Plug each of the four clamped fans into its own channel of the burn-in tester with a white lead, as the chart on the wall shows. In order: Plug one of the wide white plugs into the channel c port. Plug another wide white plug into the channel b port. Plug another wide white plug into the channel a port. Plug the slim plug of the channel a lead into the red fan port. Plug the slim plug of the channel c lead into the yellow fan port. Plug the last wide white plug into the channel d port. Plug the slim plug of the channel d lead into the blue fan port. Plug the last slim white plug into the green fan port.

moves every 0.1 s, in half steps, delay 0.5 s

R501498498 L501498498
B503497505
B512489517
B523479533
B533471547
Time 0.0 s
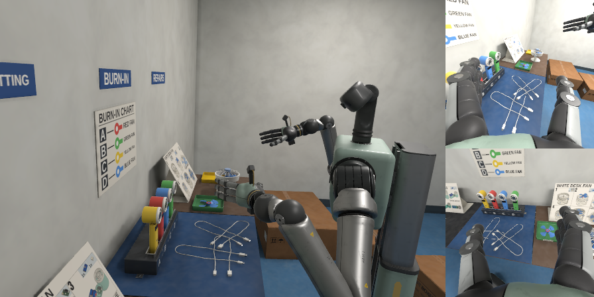C513 R560575622407533482482501598126t500425645i523574647m500574647r477574647e661613647 L519590497471510595596500529126t500576645i523426647m500426647r477426647e585637405

B540466556
B543464559
B542464560
B537468553
B530474544
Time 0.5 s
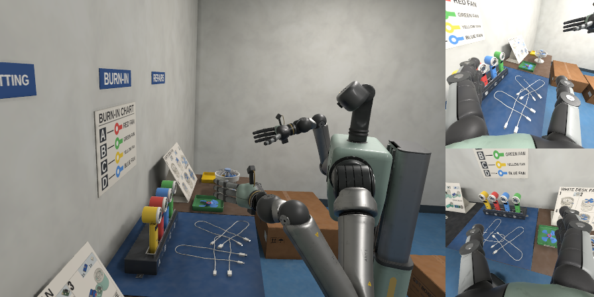C513 R549574623409533476475500597126t500425645i523574647m500574647r477574647e650613654 L517589495464509593593500536126t500576645i523426647m500426647r477426647e587636409

L508498494 B520482530
B508492513
R511494493
hold
hold
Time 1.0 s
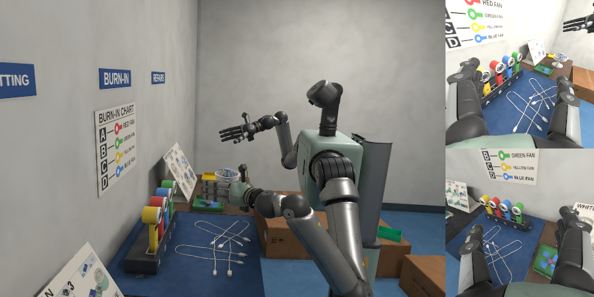C513 R510575628416533457455501589126t500425645i523574647m500574647r477574647e604613678 L506590496446510583584500555126t500576645i523426647m500426647r477426647e595637425

hold
hold
hold
hold
hold
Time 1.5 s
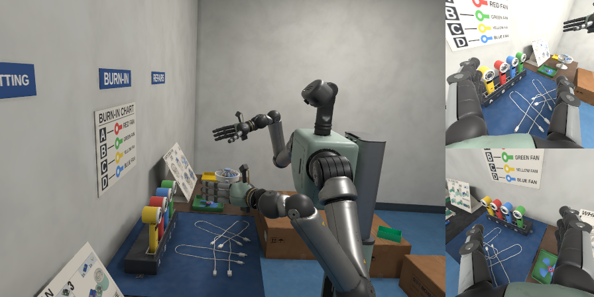C513 R506574626418533454451501587126t500425645i523574647m500574647r477574647e592613682 L506589494443510581582501558126t500576645i523426647m500426647r477426647e597637429

hold
hold
R502492501e500494500 L500492500e500494500
R503480500e500482500 L503480500e500482500
R503466500e500468500 L504466498e500468500
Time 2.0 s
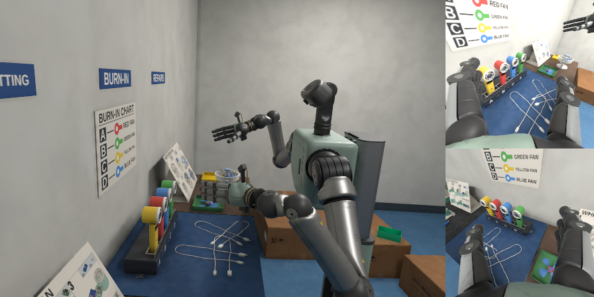C513 R505575627418533454451501587126t500425645i523574647m500574647r477574647e592613682 L505590495443510581582500558126t500576645i523426647m500426647r477426647e597637429

R504456498e499456502 L504456498e497458497
R503446500e498446506 L503446500e492452494
R501448498e499448504 L502448501e494454495
R501456498e502456501 L501456498e498456499
R503460500e501460498 L501460498e502460501
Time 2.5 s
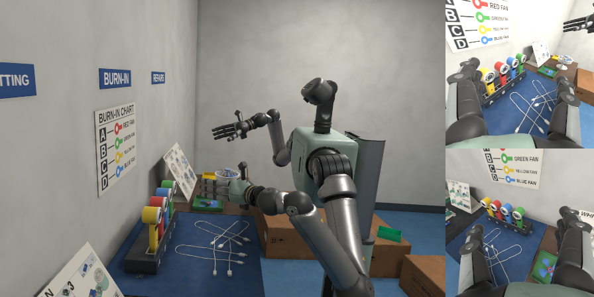C513 R505572627418533454451501587126t500425645i523574647m500574647r477574647e592611682 L505587495443510581582500558126t500576645i523426647m500426647r477426647e596635429

R503458500e500462500 L503460500e502460501
R503456500e499458502 L503456500e500458500
R503458500e500460500 L503458500e500460500
R503458500e500460500 L503460500e500460500
R503462500e500462500 L503462500e502462501
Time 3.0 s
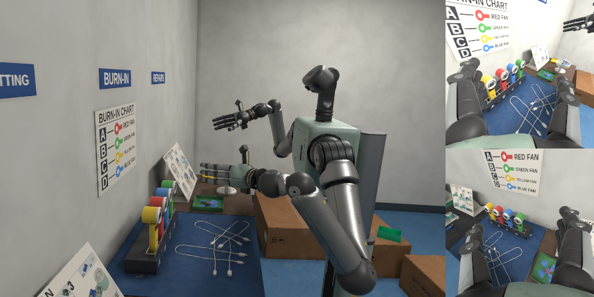C513 R505559627418533454451501587126t500425645i523574647m500574647r477574647e592598683 L505574494443510581582500558126t500576645i523426647m500426647r477426647e595622428

R503460500e500462500 L503460500e500460500
R503462500e500464497 L503462500e500462503
R503470500e501472493 L503470500e506466508
R503484500e502486494 L501484498e508480506
hold
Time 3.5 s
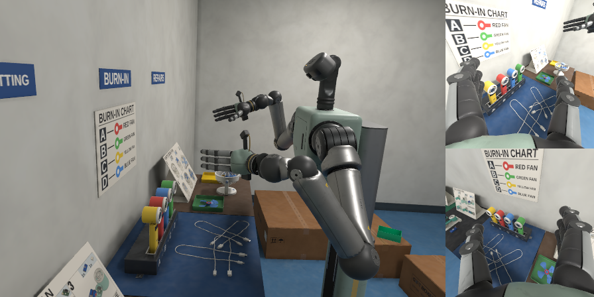C513 R505548627418533454451501587126t500425645i523574647m500574647r477574647e592587683 L505563495443510581582500558126t500576645i523426647m500426647r477426647e596611428

hold
hold
hold
hold
Li500498499r500498499
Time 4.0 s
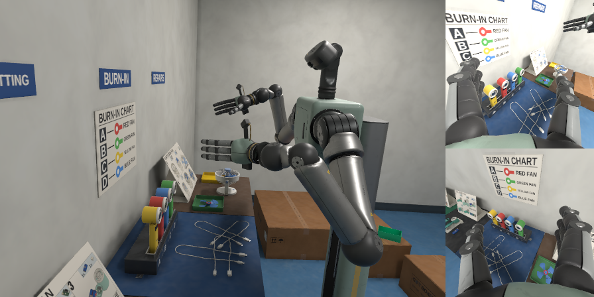C513 R505541627418533454452501587126t500425645i523574647m500574647r477574647e592579682 L505556495443510581582500558126t500576645i523426647m500426647r477426647e597602429

Li500490495r500490495
Li500486493r500486493
L503498500i500480489r500480489
Li500485491r500485491
Li500487491r500487491
Li500491493r500491493
hold
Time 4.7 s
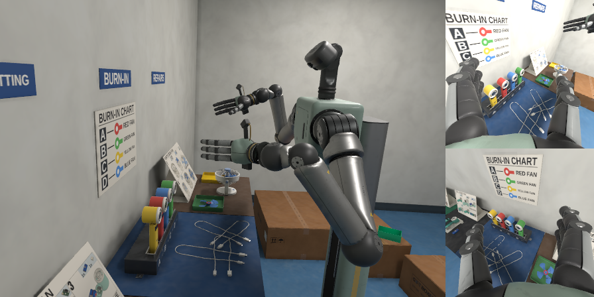C513 R505541627418533454452501587126t500425645i523574647m500574647r477574647e592579682 L505555495443510581582500558126t500576645i523423645m500426647r477423645e597602429

hold
L500504500497498500500t500496500m500504500
L493512502495498503500t500493500m500508500
L485526506486496507500t500490500m500510500
L476540507480492509500t500489500m500510500
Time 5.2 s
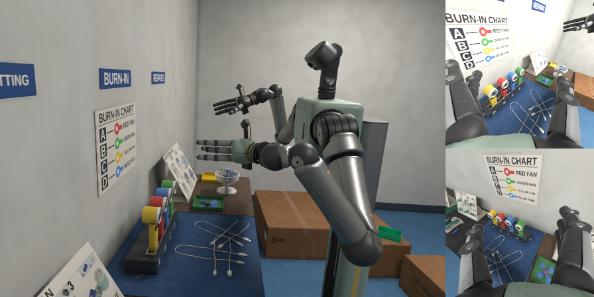C513 R505541627418533454452501587126t500425645i523574647m500574647r477574647e592579682 L505555495443510581582500558126t500576645i523400632m500426647r477400632e597602429

L471556513471490510500t500491500m500510500
L468568517464490512500t500492500m500511500
L468578523456490513500t500494500m500511500
L470588527450492513500t500494500m500511500
L479590532449498512500t500494499m500511497
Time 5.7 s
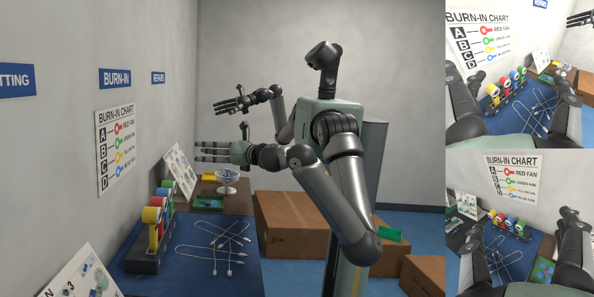C513 R505541627418533454452501587126t500425645i523574647m500574647r477574647e592579682 L503559495441513580581505559117t500569645i523398630m500434647r477398630e596602429

L486592535446502510500t500493499m500511493
L495590540442506507500t500492499m500511489e449500505
L503588544441512506500t500491499m500510486e437502510
L509584546439518504500t500491496m500510490e423486499
L517584548438522503500t500490493m500510495e406478501
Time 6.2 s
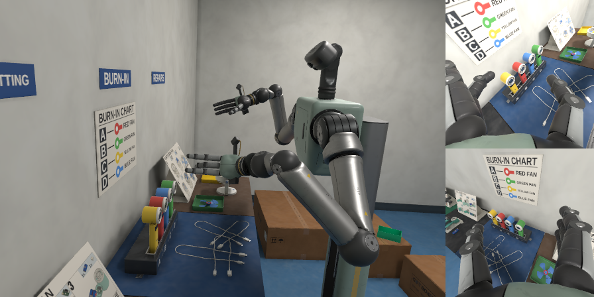C513 R505541627418533454452501587126t500425645i523574647m500574647r477574647e592579682 L493579501432532566573536558090t500558646i523398630m500450647r477398630e594602429

L519570539448520501500t500491490m500511499e408486517
L517548530462518499500t500490488m500507500e422494529
L517534524469518500500t500490490m500505500e428484524
L517530524472516500500t500491494m500504500e418460505
L515530523473514498500t500493498e401430494
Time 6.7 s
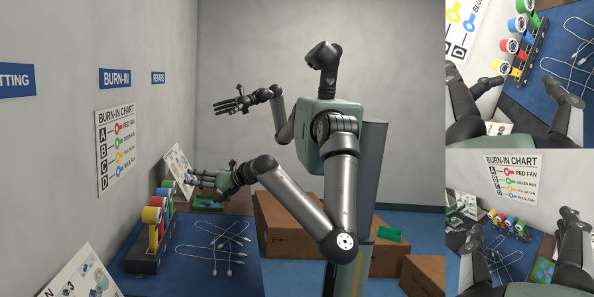C513 R505541627418533454452501588126t500425645i523574647m500574647r477574647e592579682 L492605512434558548573565522061t500547644i523398630m500468632r477398630e580602430

R503498497 L516528521474516497500t500494500e394412496
L518526520475516495500t500494501e393404508
L519524518475516495500t500494500e393398523
L520522519477518497500e404398538
L518522520476518498500t500500499m500503499e410404553
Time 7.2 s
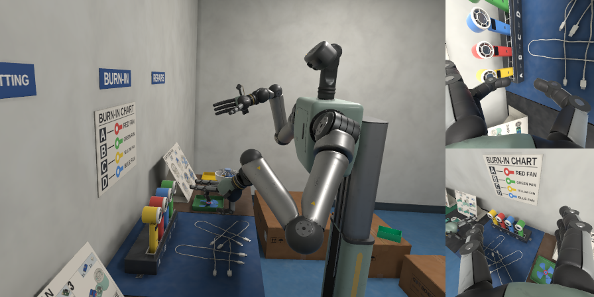C513 R505541627418533454452501587126t500425645i523574647m500574647r477574647e592579682 L496619521440573533572567483034t500531629i523398630m500479631r477398630e558597434

L521524522471520497500t500501500m500500499e407400579
L527526527464528494500t500501500e409390614
L531530531457534493500t500498500m500499500e420392644
L534534538453536495500e437410668
L534534544452534492500e464434675
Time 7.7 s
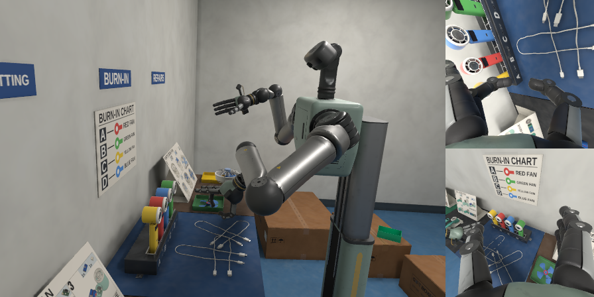C513 R505541627418533454452501587126t500425645i523574647m500574647r477574647e592579682 L500626527445580523569559458025t500523629i523398630m500481631r477398630e530571438

L532538547458524491500e487454670
L525542549467510493500t500499500e506472660
L515550551477492494500e518490645
L508558550488474495500e526512617
L502562548497462497500e528540588
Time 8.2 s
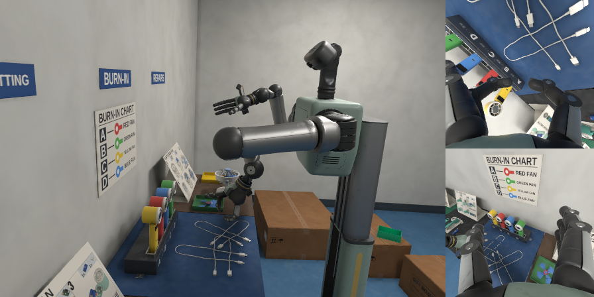C513 R505541627418533454452501588126t500425645i523574647m500574647r477574647e592579682 L507634536452587508553536424024t500523629i523398630m500481630r477398630e508544472

L499566546498456499500e526558566
L498560537500458500500
L500552528502462501500
L500540518502470501500e521552525
L501526511502480501500e514538511
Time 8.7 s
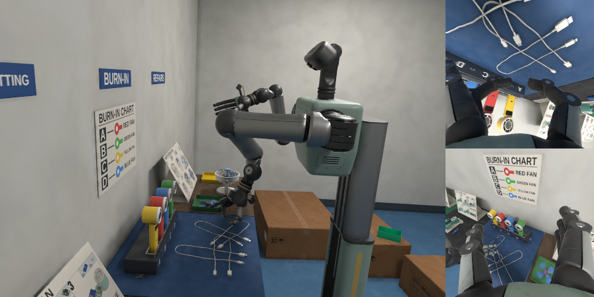C513 R505541627418533454452501587126t500425645i523574647m500574647r477574647e592579682 L512648549458589484554510416023t500521629i523398630m500481630r477398630e511539513

L502514504500490500500
L500506500
L501500498
L501498498503500500500
hold
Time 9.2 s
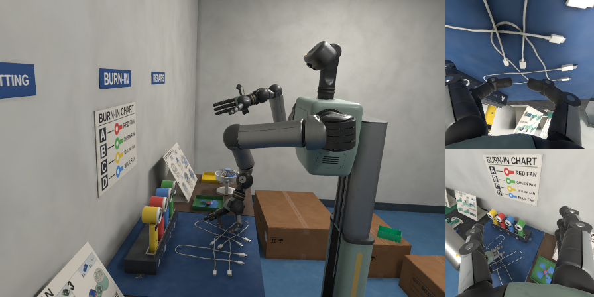C513 R505541627418533454452501587126t500425645i523574647m500574647r477574647e592579682 L511663558468589469581509442022t500521629i523398630m500481630r477398630e518554527

L503498497
hold
hold
hold
hold
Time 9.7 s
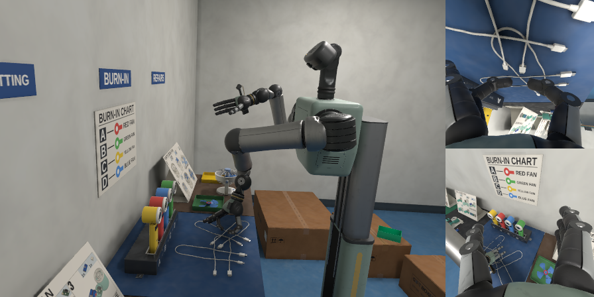C513 R505541627418533454452501587126t500425645i523574647m500574647r477574647e592579682 L511666559469590468583509446022t500521629i523398630m500481630r477398630e519557527

hold
L503498497
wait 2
L499504494
L498514490499498502500
L494526485
L493532484500498500500
L491536482502496501500e503532487
L493534484502496501500e504538483
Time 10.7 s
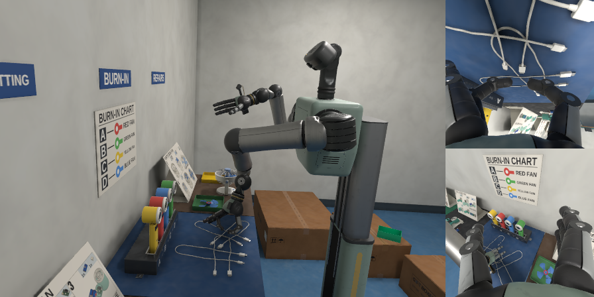C513 R505541627418533454451501587126t500425645i523574647m500574647r477574647e592579682 L511665559469590468583509446022t500521629i523398630m500481630r477398630e518557527

L495530488e506532489
L496522492e507520498
L501514496e506516499
L503508497e504516495
L501504498
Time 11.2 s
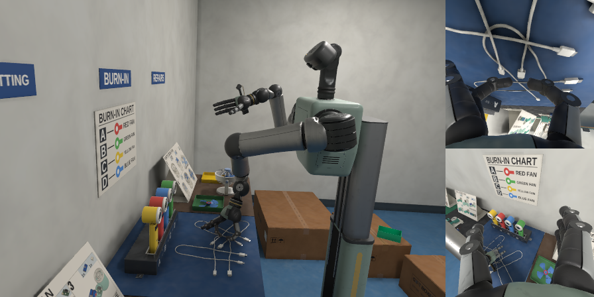C513 R505541627418533454452501587126t500425645i523574647m500574647r477574647e592579682 L509673556470589467585509448022t500521629i523398630m500481630r477398630e519562525

hold
hold
hold
hold
L500498500t500499500m500501500
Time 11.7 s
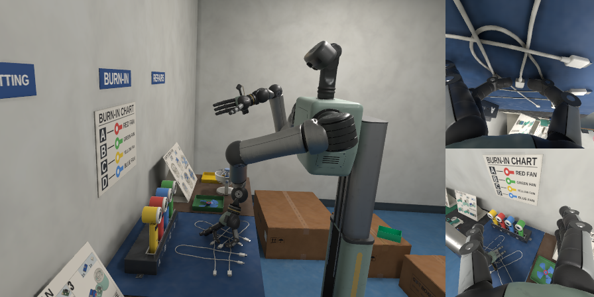C513 R505541627418533454452501587126t500425645i523574647m500574647r477574647e592579682 L508679554470589467585509448022t500521629i523398630m500481630r477398630e520568523

Lt500495500m500504500
L501500498
Lm500504500
L501500498t500497500m500504500
Lt500497500m500504500
Lt500497500m500504500
Lt500499500m500502500
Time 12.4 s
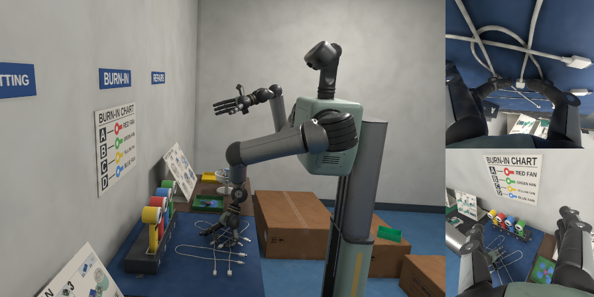C513 R505541627418533454451501587126t500425645i523574647m500574647r477574647e592579682 L508679554470589467585509448019t500519629i523398630m500483630r477398630e520569523

Lt500498499m500504499
Lt500497498i500503502m500505497r500503502
L501498498i500504503r500504503
L501496498i500504504m500506497r500504504
L503494497t500496498i500506505r500506505
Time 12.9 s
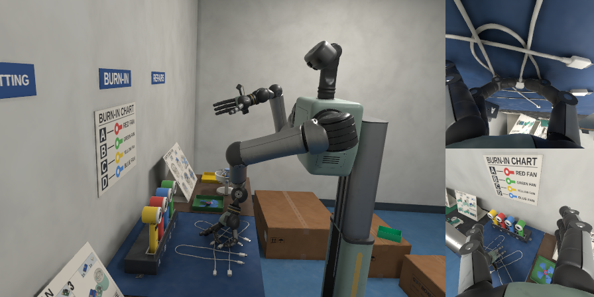C513 R505541627418533454452501587126t500425645i523574647m500574647r477574647e592579682 L508679554470589467585509448011t500516629i523398630m500488630r477398630e520569523

L503494497t500497499i500506505m500505498r500506505
Li500506505r500506505
R503498497 Li500505504r500505503
Lt500496498i500504502m500506497r500503502
Lt500495497i500502502m500508496
L501494498t500493496m500511494r500503502
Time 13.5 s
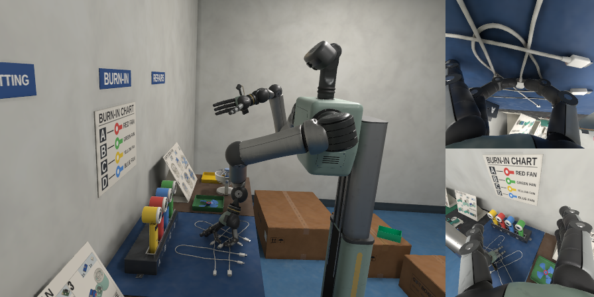C513 R505541627418533454451501587126t500425645i523574647m500574647r477574647e592579682 L508678554470589467585510448010t500516629i523404635m500488630r477404635e520568523

L500486497t500492495i500500499m500512493r500502501
L497474497500506500500t500491495m500513492
L493466499500512500500i500503502m500512493r500502501
L486460501498518499500i500507504r500505503
L478456505498526499500t500492495r500506503
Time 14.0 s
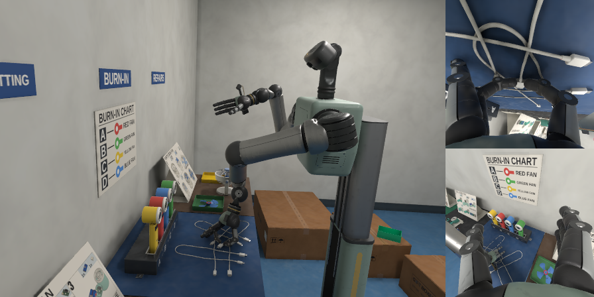C513 R505541627418533454452501587126t500425645i523574647m500574647r477574647e592579682 L508678554469589467585510448010t500516629i523407637m500488631r477409639e520568522

L472462506500534497500i500507504r500505503
L466470506500538497500i500507504r500504502
L462480508501540498500t500490494i500506503m500515491r500504502
L460486508501542498500t500489493m500517489r500503501e487468481
L457492508500542500500t500487492m500519488e486474473
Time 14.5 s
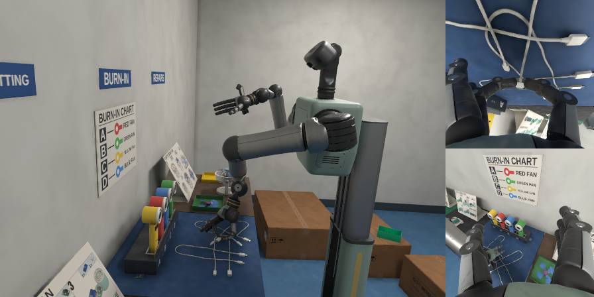C513 R505541627418533454451501587126t500425645i523574647m500574647r477574647e592579682 L505670555467589470579509439010t500516629i523413640m500488631r477414641e517563520

L457496508500542500500m500520488r500501500e488492464
L454500509500542497500t500486492i500499500m500520487e489496463
L451502509500542497500t500486491i500498499m500521486r500499499e490488465
L448506509500542500500t500485490m500522485r500498499e492502462
L446510510500542500500e494506464
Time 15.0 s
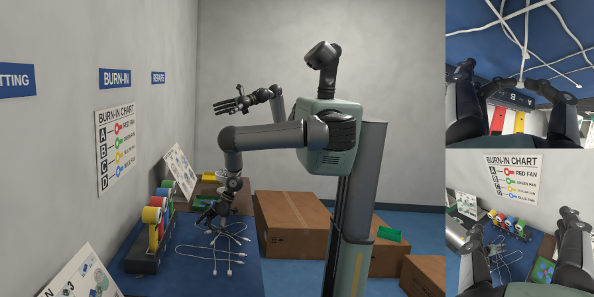C513 R505541627418533454451501587126t500425645i523574647m500574647r477574647e592579682 L495664558459590484551508414010t500516629i523421645m500488630r477421644e512553515

L441514509500540500500m500523484r500499500e496506473
L440516510500536500500t500484489i500501500m500524483e499516479
L446520510500530500500r500501501e503526484
L454518506501524498500e503524490
L466512503500516500500t500483488i500501501m500525482r500502501e504520495
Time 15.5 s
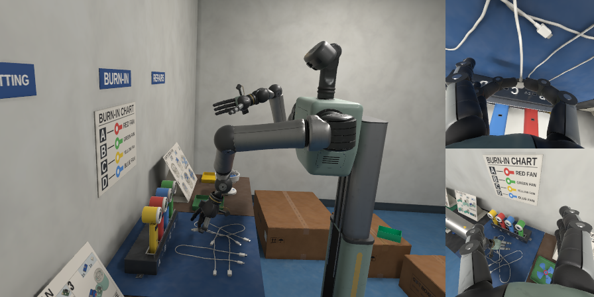C513 R505541627418533454452501587126t500425645i523574647m500574647r477574647e592579682 L481665561457590499514506401009t500516630i523420644m500488631r477420644e510551505

L477508502500510500500t500484489i500502501m500523484r500503501e504520501
L489504501t500488492i500504502m500518489r500503501
Lt500492495m500512493r500504501
Li500502501r500502501
L504498498i500499500r500499500
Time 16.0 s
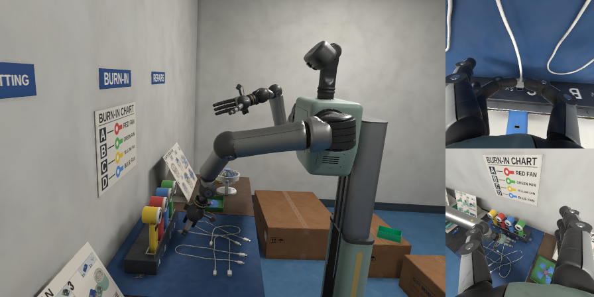C513 R505541627418533454452501587126t500425645i523574647m500574647r477574647e592579682 L466670564460591510486505401009t500516630i523421644m500488631r477420644e509556500

hold
hold
hold
L495500493503498505500
L489502491505496509500
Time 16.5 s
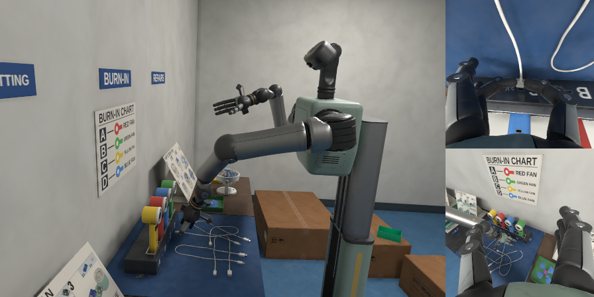C513 R505541627418533454452501587126t500425645i523574647m500574647r477574647e592579682 L463671565460591512483505402009t500516630i523424646m500488631r477424646e510558500

L488504493
L488502498
L489500501
L492498501
Lt500491495m500514492
Lt500489494m500516490
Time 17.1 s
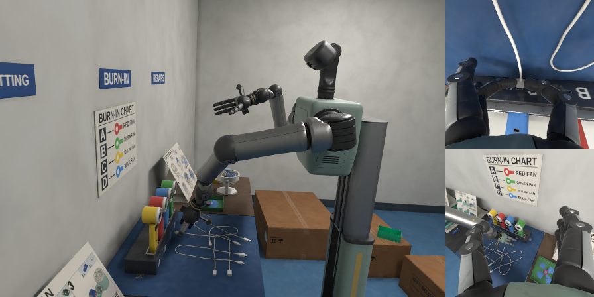C513 R505541627418533454451501587126t500425645i523574647m500574647r477574647e592579682 L462671564457589513484506401009t500516630i523422646m500488631r477422645e510559498

Lt500488493m500519488
Lt500486491m500521485
Lt500485490m500523483
Lt500484489m500525481
hold
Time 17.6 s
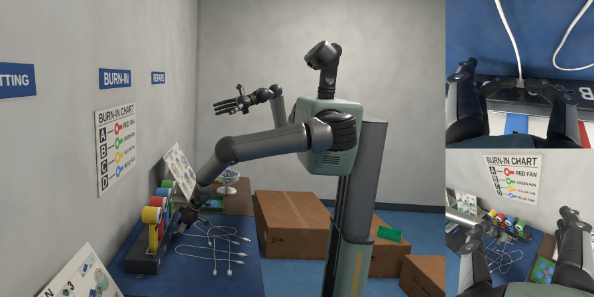C513 R505541627418533454452501587126t500425645i523574647m500574647r477574647e592579682 L460672564456589513485507401009t500516629i523423646m500488631r477422645e510560499

hold
L500498497
L507500495
L511500496
L511500496t500487491i500501500m500521486r500501500
Lt500490494i500502501m500516490r500503501
L504496498t500492495m500513492r500502501
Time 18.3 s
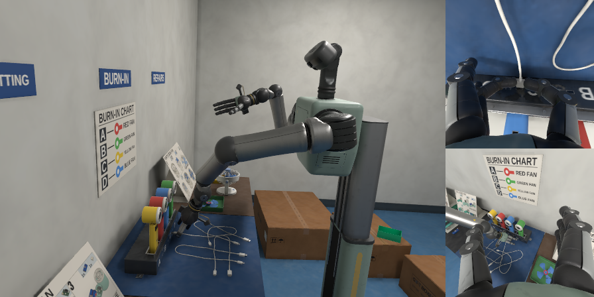C513 R505541627418533454452501587126t500425645i523574647m500574647r477574647e592579682 L460672564456589513485507401009t500515629i523423646m500488631r477422645e510560499

Lr500501500
L501498498i500499499r500499499
hold
hold
hold
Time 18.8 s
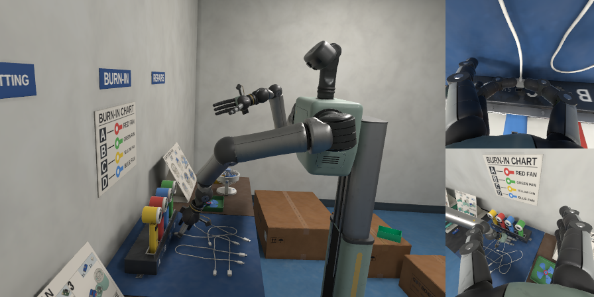C513 R505541627418533454451501587126t500425645i523574647m500574647r477574647e592579682 L461673564456589513485507401009t500516629i523424646m500488631r477424646e510560498

L501494498499500504500
L500492500501500508500
L497496500
L491500498
L490500500e503514500
L492498501e504516498
L494498498t500491495m500514491r500499500e503510500
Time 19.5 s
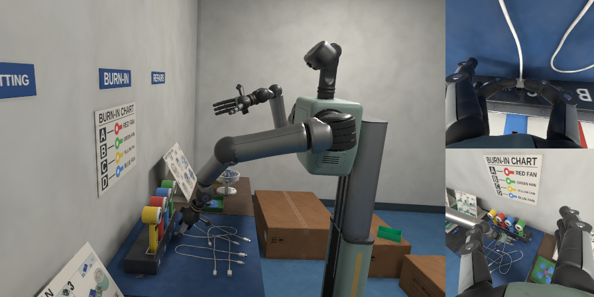C513 R505541627418533454451501587126t500425645i523574647m500574647r477574647e592579682 L461672564455588513485506401009t500516629i523423645m500488631r477424645e510560498

Lt500490494i500499500m500517490e502504501
Lt500488493m500519488
Lt500486491m500521485
Lt500485490m500523483
Lt500484489m500525481
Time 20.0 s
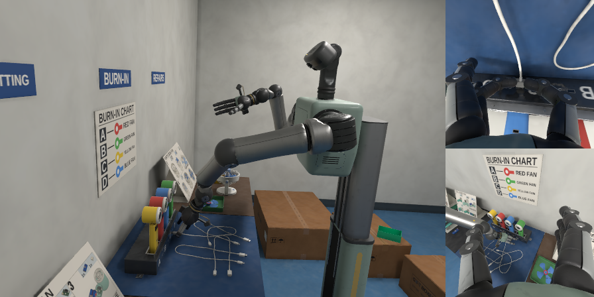C513 R505541627418533454451501587126t500425645i523574647m500574647r477574647e592579682 L459672565453587513484506401009t500516629i523423645m500488631r477423645e511562498

hold
hold
L491498498
L487498500
L484496500
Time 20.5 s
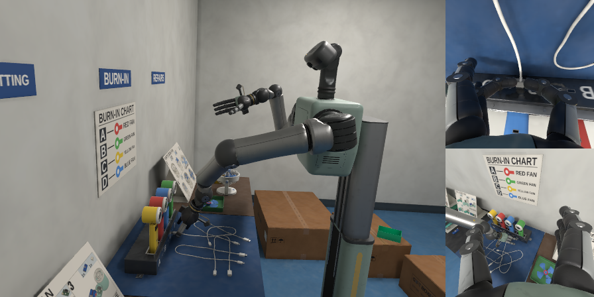C513 R505541627418533454452501587126t500425645i523574647m500574647r477574647e592579682 L459672564453587513484506401009t500515629i523422645m500488631r477422645e511562497

L483496499
L480496499
L477496499
L477496499500500503500
L480498499
hold
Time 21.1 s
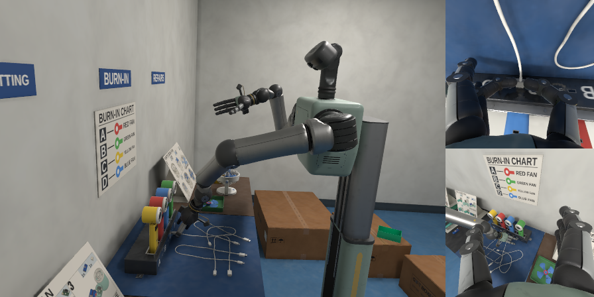C513 R505541627418533454451501587126t500425645i523574647m500574647r477574647e592579682 L459672565454588513484506401009t500515629i523422645m500488631r477422645e511562498

L481496498
hold
hold
L487498497t500491495m500514492
L493498496t500500501m500501500
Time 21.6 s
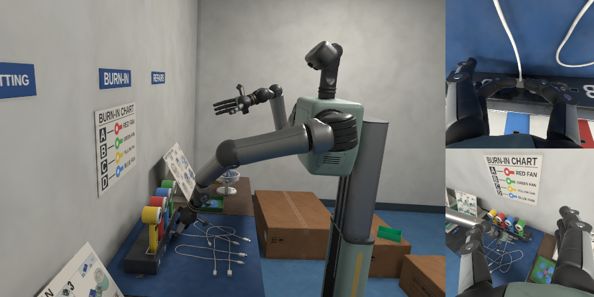C513 R505541627418533454451501587126t500425645i523574647m500574647r477574647e592579682 L458672565454588513484506402010t500515629i523422645m500488631r477422645e511563499

L497500497t500501500m500500501
L503500497m500499500
L514496493500504500500t500502500m500499500
L523490491500510500500t500502500m500498500
L536482488500522500500t500505500i500498499m500495500r500498499
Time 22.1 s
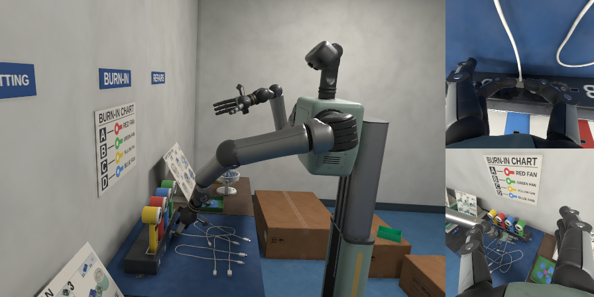C513 R505541627418533454452501587126t500425645i523574647m500574647r477574647e592579682 L458672565453587513484506402010t500515629i523422645m500488631r477422645e511563499

L548476485501534498500i500487493m500494500r500488493
L561474480500550497500t500503500i500482489r500486492e492468431
L567474475500564497500i500482488m500498499r500486492e499478413
L568476473501572498500i500488491r500486491e507488407
L568480473501580498500i500492494r500489492e511492414
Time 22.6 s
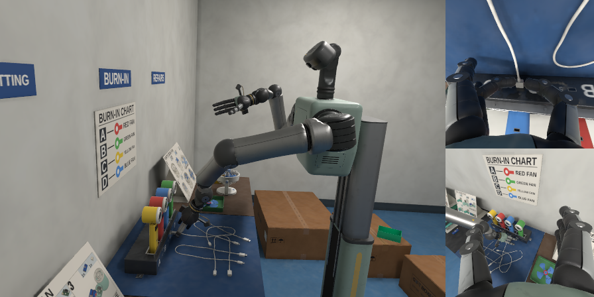C513 R504541627418533454451501587126t500425645i523574647m500574647r477574647e592579682 L460671564454587516479506403013t500517629i523422645m500486631r477422645e510561496

L564482472501584498500i500495496r500492494e513490428
L563486471501584498500e512490445
L561488473500584497500r500498498e509494464
L558492473500584497500i500498498
L554494472500582497500
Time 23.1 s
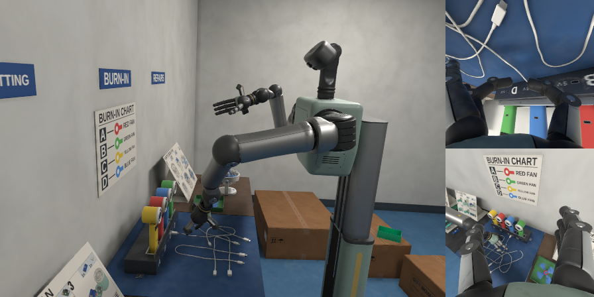C513 R505541627418533454451501587126t500425645i523574647m500574647r477574647e592579682 L478665559470588537431506428022t500521629i523402632m500481630r477403634e509554475

L553496474500582497500e491484524
L553498474498582499500e494500523
L554498475498582499500e488492542
L554500475498584499500e485494555
L549502475497582500500e489502558
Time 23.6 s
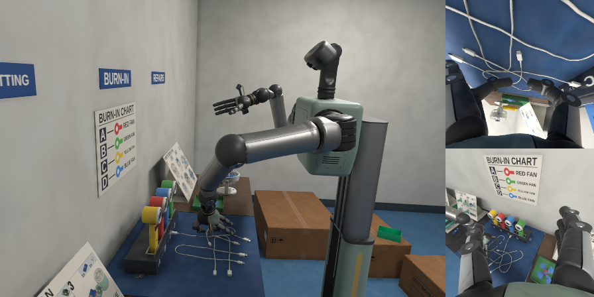C513 R505541627418533454451501587126t500425645i523574647m500574647r477574647e592579682 L495662551506588546400507500022t500521629i523399631m500481630r477398630e511551462

L553508476497582500500e491504565
L549508478500582500500e490500575
L546514478500580500500e496512571
L542518480497572500500e501516568
L538520482499564502500e500518562
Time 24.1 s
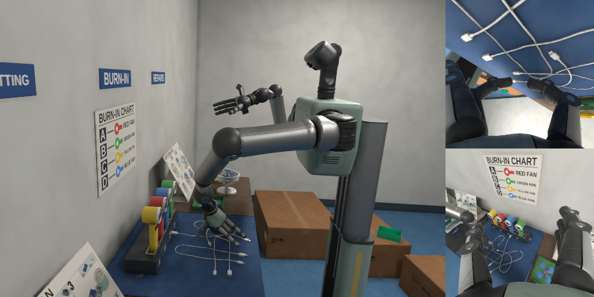C513 R505541627418533454452501587126t500425645i523574647m500574647r477574647e592579682 L509662544537589527429508570022t500521629i523399631m500481630r477398629e509547471

L529518487499550502500e503518549
L520518491499534502500e506520531
L512512495500520500500e505514519
L507506495
L504502498500502500500
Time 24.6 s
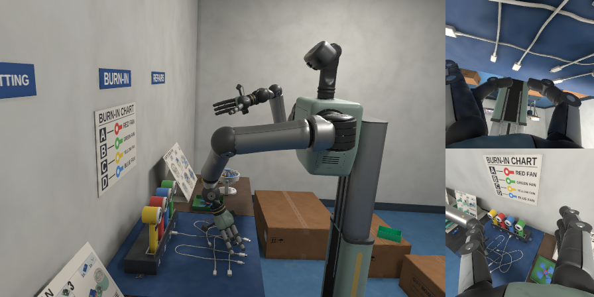C513 R505541627418533454452501587126t500425645i523574647m500574647r477574647e592579682 L522666538545589495493509599022t500521629i523399631m500481630r477398629e508550488

hold
hold
L503498497
hold
hold
